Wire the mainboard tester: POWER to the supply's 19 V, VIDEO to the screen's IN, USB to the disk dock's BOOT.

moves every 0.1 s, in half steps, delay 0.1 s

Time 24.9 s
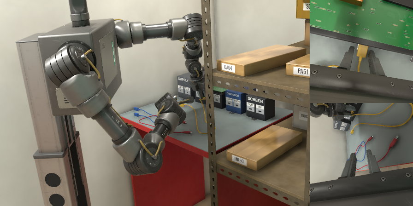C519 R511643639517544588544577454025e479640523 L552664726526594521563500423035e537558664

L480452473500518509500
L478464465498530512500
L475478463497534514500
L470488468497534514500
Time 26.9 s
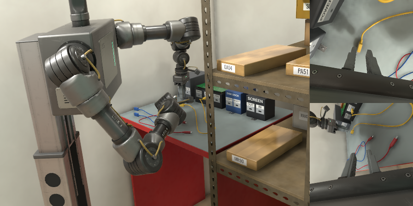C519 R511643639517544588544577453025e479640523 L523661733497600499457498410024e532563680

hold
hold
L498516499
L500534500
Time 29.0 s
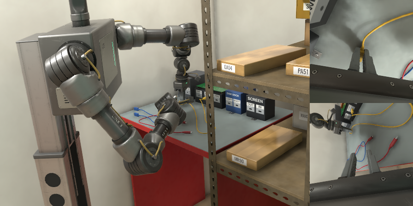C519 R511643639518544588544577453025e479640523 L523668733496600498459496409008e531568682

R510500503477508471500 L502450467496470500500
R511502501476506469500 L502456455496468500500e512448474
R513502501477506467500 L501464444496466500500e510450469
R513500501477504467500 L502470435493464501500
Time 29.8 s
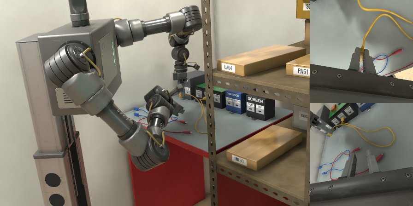C519 R516643640545554572566534433025e486636526 L523652713500599490505490401008e535550670

R511496504488494468500 L503484424493462501500
R511496506492492468500e546458503 L503486424493462501500
R509496509495490468500 L502488421494460499500
R509494509497488469500 L502488421494460499500
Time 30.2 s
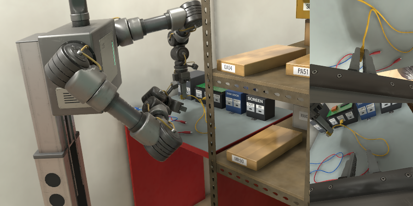C519 R518643641554548569574511434025e497627527 L524649697503599486533486407008e536544660

R507494508500486470500 L502488421494462499500
R506496510505486471500 L503488424494462499500
R502494513509486471500 L503488424493462501500e496476450
R499494513511484472500 L503486424493462501500
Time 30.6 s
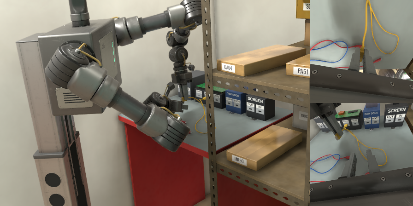C519 R520642643557536574581493442025e503620528 L524646680509598484558482421008e536540648

R497494514514484471500 L503484424496462500500
R498494512517484473500 L502484426496462500500
R499492511518486476500 L503484433494466499500
R500494509518488480500 L503484445494472499500
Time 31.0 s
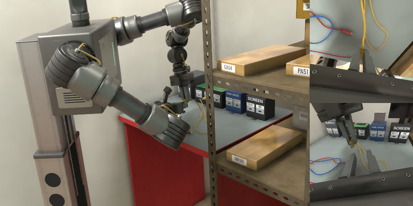C519 R520640646553516583584481450025e503620528 L525643664513598483578479441008e535535635

R499496506511492488500 L501490469497484501500
hold
hold
hold
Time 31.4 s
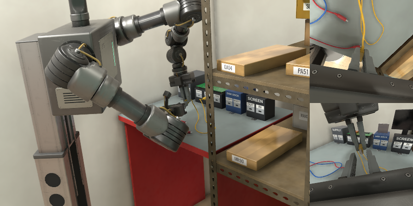C519 R519640647549504587585477453025e502621528 L525641657516597483585478453008e533534627

hold
hold
L500500500
L502500501
hold
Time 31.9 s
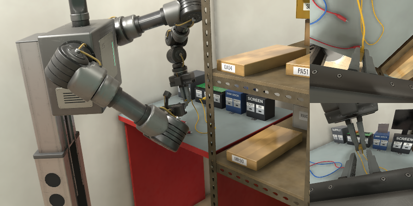C519 R520640647549505587585477453025e502621528 L525641657516597483585478452008e533534627

hold
hold
R507500515501502503500
R516500529501504507500
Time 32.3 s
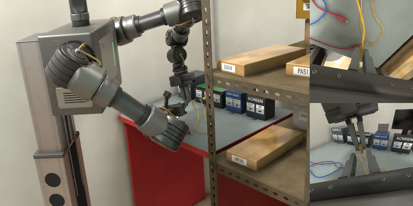C519 R520640648549505587585477453025e502621528 L525641657516597483585478452008e533534627

R517500532501504507500
R512502525502504505500
R507502513
hold
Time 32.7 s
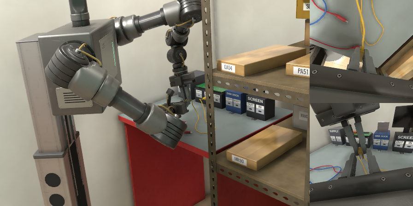C519 R523640654551506586585482450025e501621533 L525641657516597483585478452008e533534627

hold
R498500499499500502474
hold
hold
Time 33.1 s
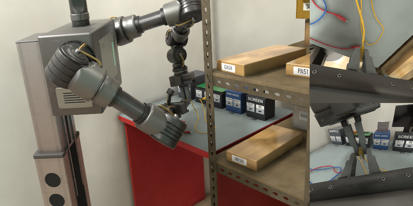C519 R523640654551507586585482450025e501621534 L525641657516597483585478452008e533534627

hold
hold
R501498498 L500500500497500496500
L500500500
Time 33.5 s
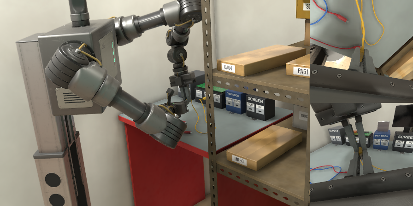C519 R523640654551507586585481451008e501621534 L525641657515598483585479452008e533534626

hold
hold
hold
L500500500499500497523
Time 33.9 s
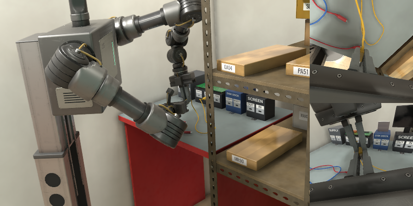C519 R523640654551507586585480451008e501621534 L525641657515597483585478453008e533534627

L500500500
hold
hold
R500500500504500505500
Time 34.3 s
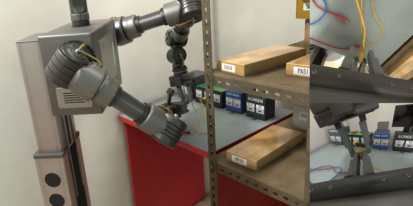C519 R523640654551507586585482450008e501621534 L525641657516597483585478453031e533534628

R500500500522502535500 L499500497494502503500
R498500499542504569500 L499500497490504506500
R497500501551506585500e464538487 L499500497487504507500
R500500500554506589500 L499502497486504508500
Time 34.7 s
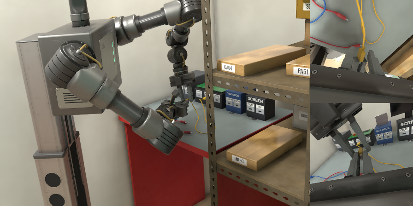C519 R523640654551506586583521449008e497625532 L525641657513597478585477452031e534534631

R500500500554506589500 L497502496486504508500
R500500500555506592500 L497502496486504508500
R501500498553508591500 L497502496486504508500
R501500498550506584500 L499502497487504507500
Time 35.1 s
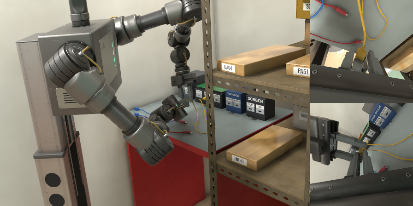C519 R523640654551506586546583467008e488633531 L525642656507594468585478452031e535534637

R498500499533504552500
L499500497497502501500
L499500497
R500498500500500500500
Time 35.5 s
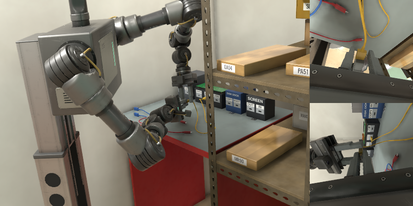C519 R523640654551506586516597484008e481638531 L525642656504593463584477451031e535535641

L500500500500500500468
hold
hold
hold
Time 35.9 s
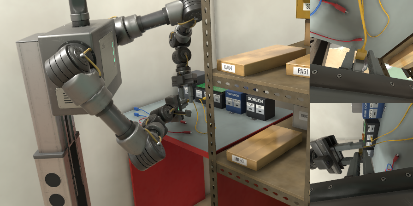C519 R523640654551506586516597484008e481638531 L525642656504593463584477451023e535535641

hold
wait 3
R500500500500500500517
hold
hold
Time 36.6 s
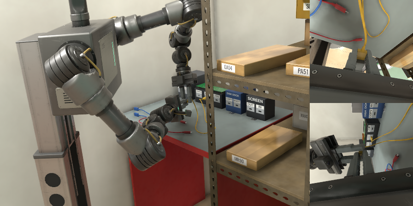C519 R523640654551506586516597484008e482638531 L525642656504593463584478451020e535535641

hold
hold
hold
R492498486
R479496463e497506464
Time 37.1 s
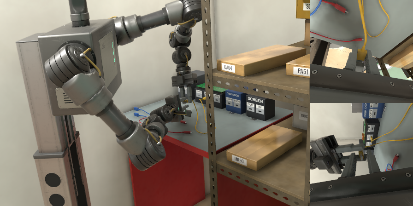C519 R523640654551506586516597483025e482638531 L525642656504593463584477451020e535535641

R473502453e494508453 L500500500500514496500
R479512459 L498500499501538485500
R488514475 L498500499503564474500e500498500
R496508491 L500500500503586465500
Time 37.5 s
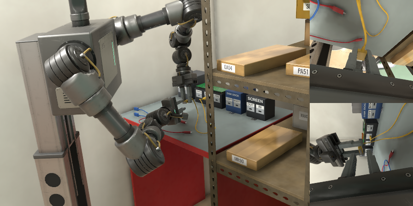C519 R518640646551506586516597483025e480639523 L525642656503593463577474441020e535535641

L502500501502596462500
L500500500503600461500
R500500500 L500498500504602459500
L500498500504602459500e499498502
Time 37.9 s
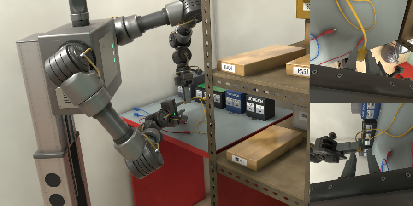C519 R518642645551506586516597483025e480640522 L525642656503593463516463409020e535536640

L500500500503600461500
L499500502503598461500
L511504501506586469500
L537508500511562481500
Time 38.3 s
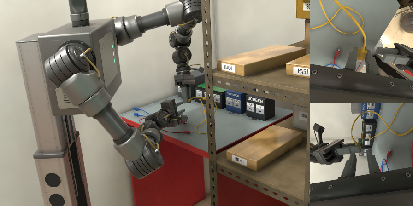C519 R518642645551506586516597483025e480640522 L525642656503593463441472424019e535536640

L556512499513544489500
L562512500514538492500
L561510501513538493500
L563510502513538493500
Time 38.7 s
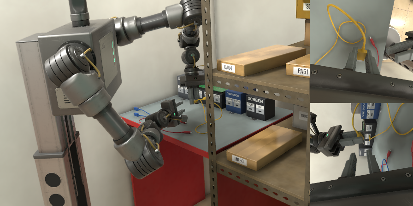C519 R518642645551506586516597484025e480640522 L534644656500595470414485451019e535538632

L564510501514538492500e495508468
L563508498514536492500
L561508497514536492500
L561510497514536492500
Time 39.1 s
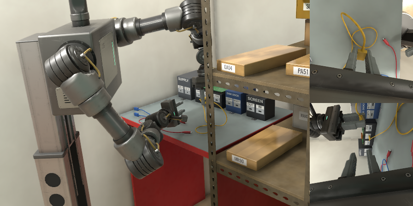C519 R518642645551506586516597483025e480640522 L548646656498598480403493475019e534541625

L563514498514538492500
L561514497514536492500
L562516495514538492500
L562516495513536493500
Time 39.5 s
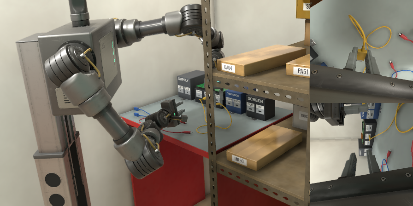C519 R518642645551506586516597483025e480640522 L561649655499599490400499502019e533546620

L562518495515538494500
L562520495514538492500
L558522493514536492500
L560524494514536492500e503528499
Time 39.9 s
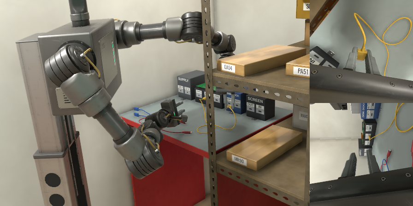C519 R518642645551506586516597483025e480640522 L574653654502600500404502529019e534552619

L561526497514538492500
L560526499514538492500
L560526503514538492500
L559526505513538493500
